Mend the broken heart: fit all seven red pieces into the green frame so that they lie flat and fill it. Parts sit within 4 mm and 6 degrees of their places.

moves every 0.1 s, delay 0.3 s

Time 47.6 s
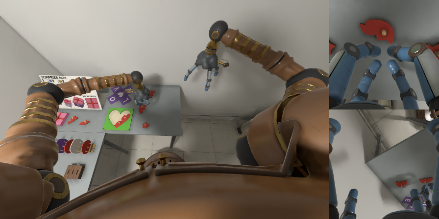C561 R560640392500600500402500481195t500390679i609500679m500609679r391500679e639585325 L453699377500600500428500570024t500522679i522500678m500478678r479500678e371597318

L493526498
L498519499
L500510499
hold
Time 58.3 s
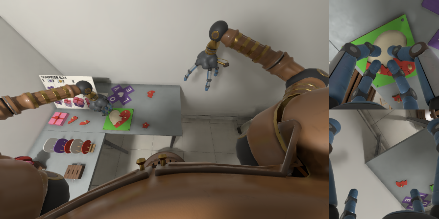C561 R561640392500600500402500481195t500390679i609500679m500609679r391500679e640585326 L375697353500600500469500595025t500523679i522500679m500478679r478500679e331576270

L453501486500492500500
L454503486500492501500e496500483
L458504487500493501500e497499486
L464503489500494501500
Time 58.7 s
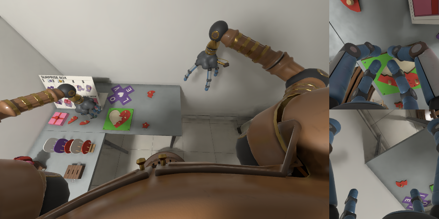C561 R561640392500600500402500481195t500390679i609500679m500609679r391500679e640585326 L354696347501600500458500591025t500523679i522500679m500478679r478500679e328576258

L473503492500495500500
L481502494500497500500
L489500496
L497499498
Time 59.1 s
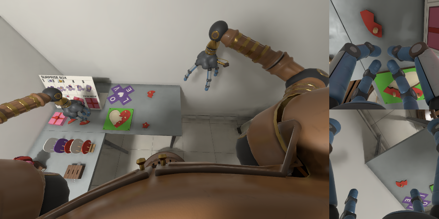C561 R561640392500600500402500481195t500390679i609500679m500609679r391500679e640585326 L336698342500600500449500586025t500523679i522500679m500478679r478500679e326576251

hold
hold
hold
hold
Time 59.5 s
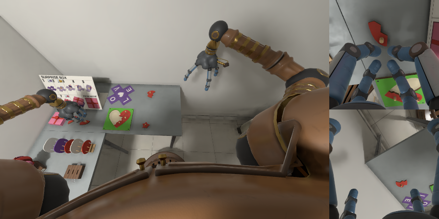C561 R561640392500600500402500481195t500390679i609500679m500609679r391500679e640585326 L332699341501600500447501585025t500523679i522500679m500478679r478500679e326577250

hold
L501498500
hold
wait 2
L497512497
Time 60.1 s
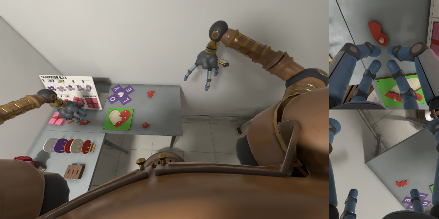C561 R561640392500600500402500481195t500390679i609500679m500609679r391500679e640585326 L332698342500600500447500585025t500523679i522500679m500478679r478500679e326576251

L494525495e503516505
L495531496e504518506
L497530498
L499524498
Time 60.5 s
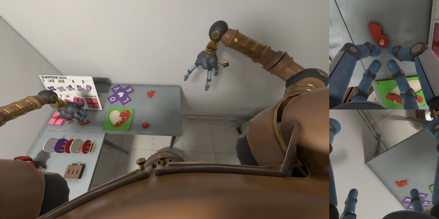C561 R561640392500600500402500481195t500390679i609500679m500609679r391500679e640585326 L331704341501600500447501585025t500523679i522500679m500478679r478500679e327580251

L500516498
L500508499
L501502499
hold
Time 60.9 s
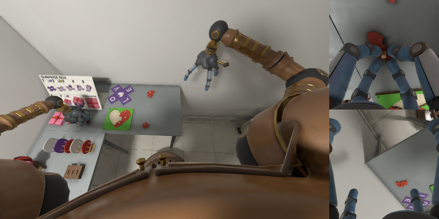C561 R561640392500600500402500481195t500390679i609500679m500609679r391500679e640585326 L330715340501600499447501585025t500523679i522500679m500478679r478500679e329587253

hold
Lt500497500i498500500m500503500r503500500
Lt500495500i495500500m500505500r505500500
Lt500495500m500505500
Lt500495500i495500500m500505500r505500500
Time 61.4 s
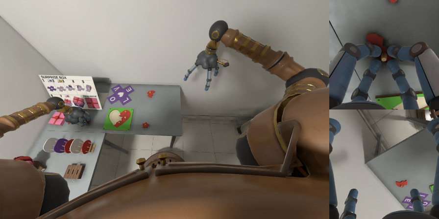C561 R561640392500600500402500481195t500390679i609500679m500609679r391500679e640585326 L330716340500600500447500585023t500521679i521500679m500479679r479500679e329588253

Lt500495500i495500500m500505500r505500500
Lt500495500i495500500m500505500r505500500
Lt500495500i495500500m500506500r506500500
Lt500500499i499500499m500501499r504500499
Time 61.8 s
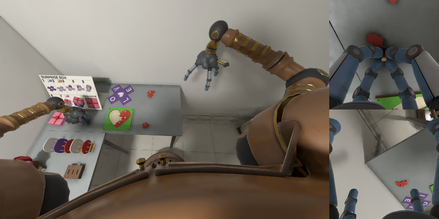C561 R561640392500600500402500481195t500390679i609500679m500609679r391500679e640585326 L330716340500600500447500585012t500516679i516500679m500484679r484500679e329588253

Lt500497498i495500497m500506497r505500497
Lt500494496i491500494m500509494r508500494
L501498499r507500495
L501492499i492500496
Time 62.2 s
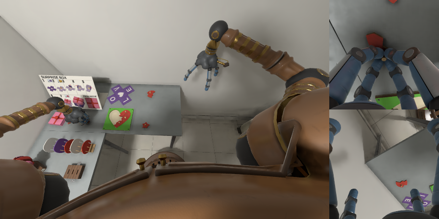C561 R561640392500600500402500481195t500390679i609500679m500609679r391500679e640585326 L330716340500600500447500585009t500514679i515500679m500486680r487500679e329588253

L500484499
L501474499
L501468499e496479498
L500477499
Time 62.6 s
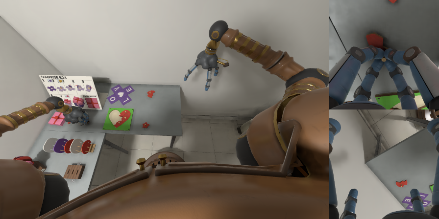C561 R561640392500600500402500481195t500390679i609500679m500609679r391500679e640585326 L330711340500600500447500585007t500513679i514500679m500486679r487500679e328586252

L501492500
hold
hold
hold
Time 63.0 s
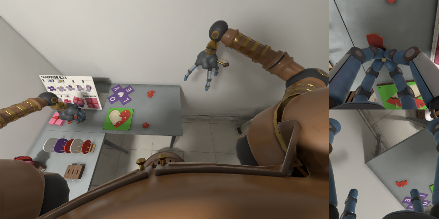C561 R561640393500600500402500481195t500390679i609500679m500609679r391500679e640585326 L330704340500600500447500585007t500513679i514500679m500486679r487500679e326579251

hold
L509497502500491500500
L519495507500481500500
L527494510500473501500
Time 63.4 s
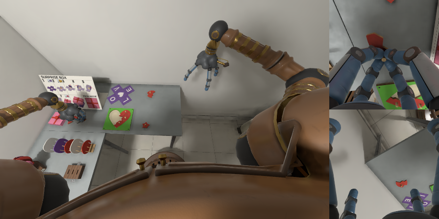C561 R561640392500600500402500481195t500390679i609500679m500609679r391500679e640585326 L330704340500600500447500585007t500513679i514500679m500486679r487500679e327579250

L531494512500468501500
L534494514500465500500e506526506
L536495514500463500500e509541502
L537497514500462500500e510535508
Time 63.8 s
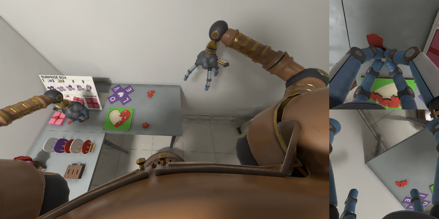C561 R561640392500600500402500481195t500390679i609500679m500609679r391500679e640585326 L340702345500600500419500559007t500513679i514500679m500486679r487500679e327581254

L537498515500462500500e510523516
L537499515500462500500e510518520
L538499515500462500500
L537499515500461500500
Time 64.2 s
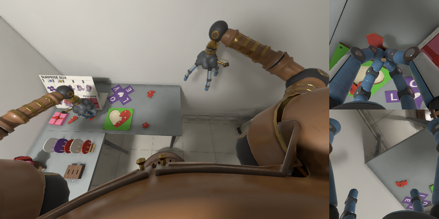C561 R561640392500600500402500481195t500390679i609500679m500609679r391500679e640585326 L356701352500600500400500505007t500513679i514500679m500486679r487500679e331595256

L538500515500461500500
L538502515500461500500e516522522
L535504514501464500500e516520521
L529506511500469500500
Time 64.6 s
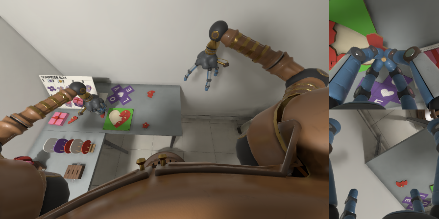C561 R560640392500600500402500481195t500390679i609500679m500609679r391500679e640585326 L372701358500600500415500448007t500513679i514500679m500486679r487500679e336604264

L521511508500477500500
L513516504501484500500
L506518502501491500500
L503517500
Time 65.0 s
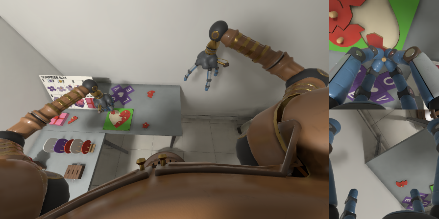C561 R560640392500600500402500481195t500390679i609500679m500609679r391500679e640585326 L386705364500600500450499413007t500513679i514500679m500486679r487500679e343612271

L501511499
hold
hold
hold
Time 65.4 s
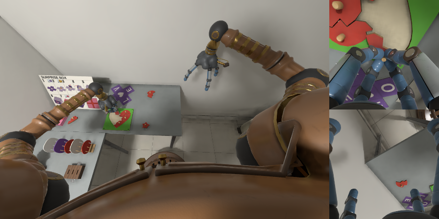C561 R561640392500600500402500481195t500390679i609500679m500609679r391500679e640585326 L387711365500600500455500411007t500513679i514500679m500486679r487500679e346617271

hold
L499500499
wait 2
L500501498500498500500
L500502498500497500500
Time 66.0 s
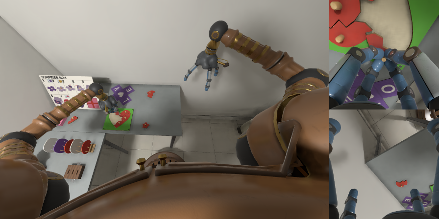C561 R560640392500600500402500481195t500390679i609500679m500609679r391500679e640585326 L387711365500600500455500411007t500513679i514500679m500486679r487500679e345617271

L500503499
L500502499
L500502499
L500502499
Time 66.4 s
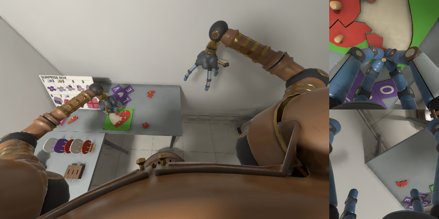C561 R560640392500600500402500481195t500390679i609500679m500609679r391500679e640585326 L387712364500600500457500410007t500513679i514500679m500486679r487500679e346618271

L500502499
L500502499
L501502500500501500500
L503502500500503500500
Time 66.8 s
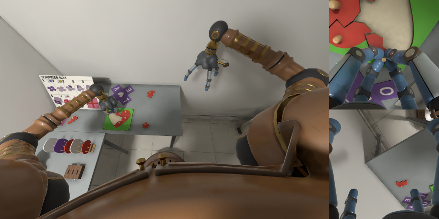C561 R560640392500600500402500481195t500390679i609500679m500609679r391500679e640585326 L387714364500600500457500410007t500513679i514500679m500486679r487500679e346619271

L504501500500503500500
L503500500500503500500i492500496r506500497
L502500500
hold
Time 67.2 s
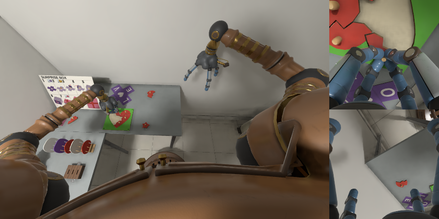C561 R560640392500600500402500481195t500390679i609500679m500609679r391500679e640585326 L388715365500600500454500411007t500513679i514500679m500486679r487500679e347619272

L500500499
hold
hold
hold
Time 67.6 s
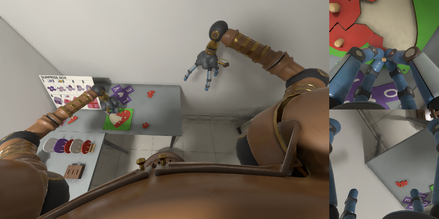C561 R560640392500600500402500481195t500390679i609500679m500609679r391500679e640585326 L388715365500600500453500412007t500513679i514500679m500486679r487500679e347619272

Lt500497499i496500498m500504498r503500499
Lt500501500i499500500m500501500r501500500
Li501500500m500499500r499500500
Lt500502500i502500500m500498500r498500500
Lt500502499i502500499m500498499r498500499
Lt500503500i503500500m500497500r497500500
Lt500506500i507500500m500493500r493500500
hold
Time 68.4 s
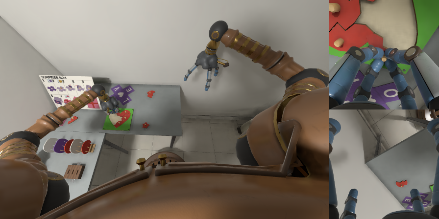C561 R560640392500600500402500481195t500390679i609500679m500609679r391500679e640585326 L388715365500600500453500412012t500516679i516500679m500484679r484500679e347619272

Lt500504500
Lm500498500
hold
hold
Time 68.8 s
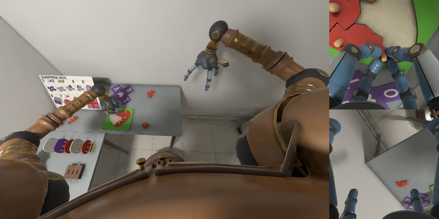C561 R560640392500600500402500481195t500390679i609500679m500609679r391500679e640585326 L388715365500600500453500412023t500521679i522500679m500478679r478500679e347619272

L500487499e496491503
L498474498
L488466498500501500500
L478464496
L464471494500501500500
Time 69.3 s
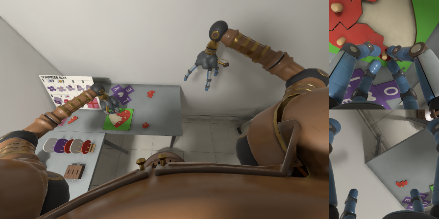C561 R560640392500600500402500481195t500390679i609500679m500609679r391500679e640585325 L388708365500600500453500412025t500522679i523500679m500478679r478500679e345616272

L453484491500501500500e486484483
L448491491e488486483
L447494491500501500500e490488485
L447496491500502500500
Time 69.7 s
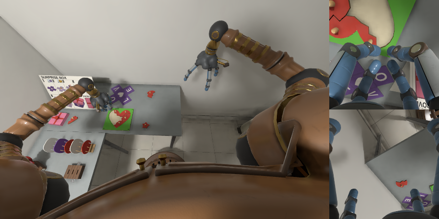C561 R560640392500600500402500481195t500390679i609500679m500609679r391500679e640585326 L373698363500600500451500413025t500522679i523500679m500478679r478500679e338608265

L447497491
L447497491500501500500
L448498491e495492493
L448499491500501501500e496491496
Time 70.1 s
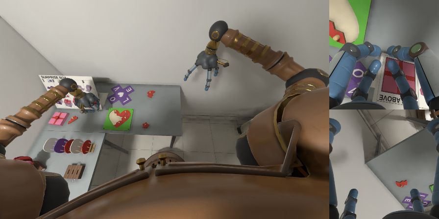C561 R561640392500600500402500481195t500390679i609500679m500609679r391500679e640585326 L350696359500600500449500414025t500522679i523500679m500478679r478500679e335604257

L448499491e497493498
L448500491500501501500e498494502
L449502491e500497503
L454503492501501501500e500498506
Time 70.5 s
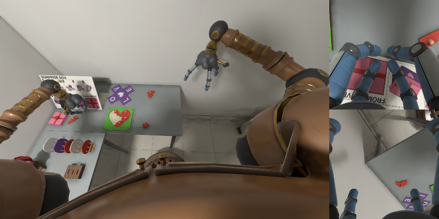C561 R561640392500600500402500481195t500390679i609500679m500609679r391500679e640585326 L324696355501600500448500415025t500522679i523500679m500478679r478500679e333601254

L460504493
L468503494500501501500
L478502496
L489501498
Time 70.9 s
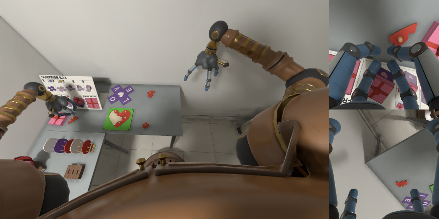C561 R561640392500600500402500481195t500390679i609500679m500609679r391500679e640585326 L305698352501600500447500415025t500522679i523500679m500478679r478500679e333600255

hold
hold
hold
hold
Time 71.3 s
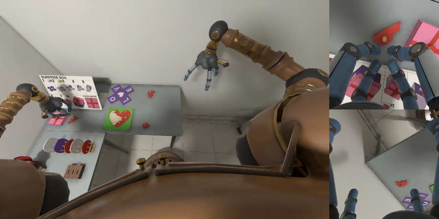C561 R561640392500600500402500481195t500390679i609500679m500609679r391500679e640585326 L299699351500600500446500416025t500522679i523500679m500478679r478500679e333600256

hold
hold
L502498499
hold
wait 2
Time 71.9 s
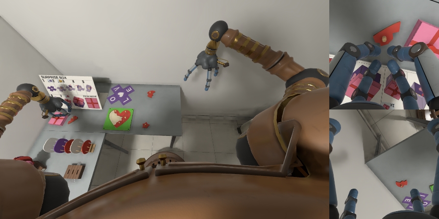C561 R561640392500600500402500481195t500390679i609500679m500609679r391500679e640585326 L299699352500600500446500416025t500522679i523500679m500478679r478500679e333600256

L502512495
L502525491
L502531491
L501529494e507513507
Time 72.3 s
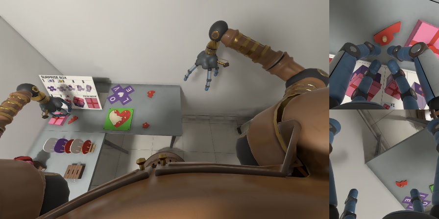C561 R561640392500600500402500481195t500390679i609500679m500609679r391500679e640585326 L300703350500600500446500416025t500522679i523500679m500478679r478500679e333601256

L501524497
L501517499
L502508500
hold
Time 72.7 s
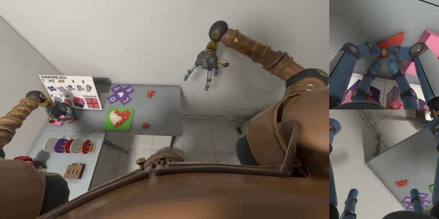C561 R561640392500600500402500481195t500390679i609500679m500609679r391500679e640585326 L300714348500600500446500416025t500522679i523500679m500478679r478500679e336607257

hold
hold
L500499499t500497500i497500500m500503500r503500500
Lt500495500i495500500m500505500r505500500
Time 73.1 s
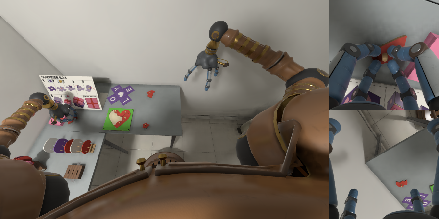C561 R561640392500600500402500481195t500390679i609500679m500609679r391500679e640585326 L300716348500600500446500416025t500522679i523500679m500478679r478500679e337609257

L501499499t500495500i495500500m500505500r506500500
Lt500495500i494500500m500506500r506500500
Lt500495500i494500500m500506500r506500500
Lt500495500i494500500m500506500r506500500
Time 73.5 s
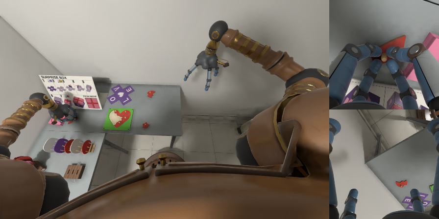C561 R561640392500600500402500481195t500390679i609500679m500609679r391500679e640585326 L300716348500600500446500416017t500518679i519500679m500481679r481500679e337609257

Li494500499m500506499r506500499
Lt500498499i497500498m500503498r503500498
Lt500495496i493500495m500507495r508500495
Lt500494496i491500494m500509494r509500494
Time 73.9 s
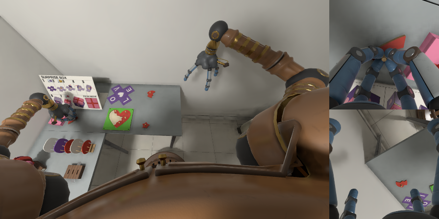C561 R561640392500600500402500481195t500390679i609500679m500609679r391500679e640585326 L299716348500600500446500416009t500514680i514500680m500486680r486500680e337609257

L501498499i492500495
L501492499
L501484499r508500496
L501472499m499508496
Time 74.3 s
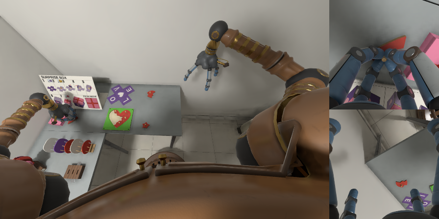C561 R561640392500600500402500481195t500390679i609500679m500609679r391500679e640585326 L300716348500600500446500416007t500514679i514501679m500486679r487500679e337609257

L500467499e492483497
L500477499
hold
hold
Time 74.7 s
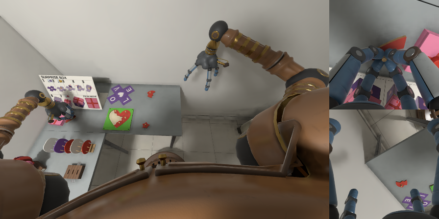C561 R561640392500600500402500481195t500390679i609500679m500609679r391500679e640585326 L299704348499600500446500416007t500514679i514501679m500486679r486500679e334603254

hold
L515496498500507500500
L530493497500515500500
L541492496500520500500
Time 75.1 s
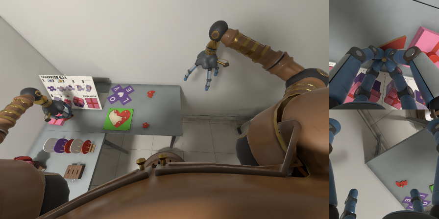C561 R561640392500600500402500481195t500390679i609500679m500609679r391500679e640585326 L300704348500600500446500416007t500514679i514501679m500486679r486500679e333602254

L548491496500524499500e497495491
L551492496500526499500e497493493
L551494496500526500500e498495497
L551497496499525499500e499498500
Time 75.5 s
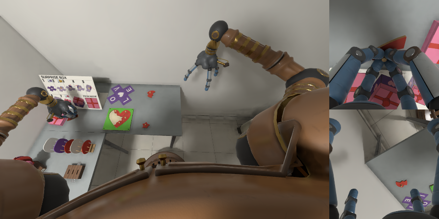C561 R561640392500600500402500481195t500390679i609500679m500609679r391500679e640585326 L316701347500600500424500435007t500514679i514501679m500486679r486500679e332601248

L551498496499525499500e500499503
L551498496500526499500e500498505
L551498496500526499500e500497508
L551498496500525499500e501498512
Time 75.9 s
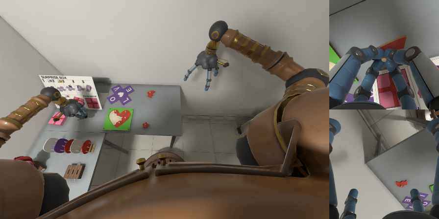C561 R561640392500600500402500481195t500390679i609500679m500609679r391500679e640585326 L339700346499600500405500469007t500514679i514501679m500486679r486500679e331600246

L551499495499525499500e502499515
L551501496499526499500e503500518
L551503496500526500500e503499520
L550505496500525500500
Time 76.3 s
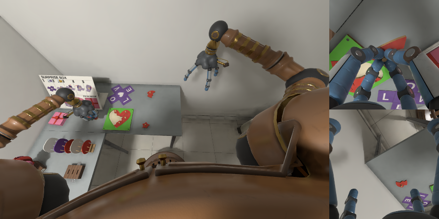C561 R561640393500600500402500481195t500390679i609500679m500609679r391500679e640585326 L361699344500600500400500508007t500514679i514501679m500486679r486500679e331598249

L547508496500523499500
L536515497500518499500i493499497r509501495
L524520497500513499500
L511520498
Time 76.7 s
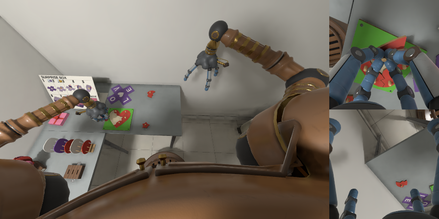C561 R560640392500600500402500481195t500390679i609500679m500609679r391500679e640585326 L383702343500600500411500545007t500514679i514501679m500486679r486500679e332598258

L503516499
L500509499500500500500
hold
hold
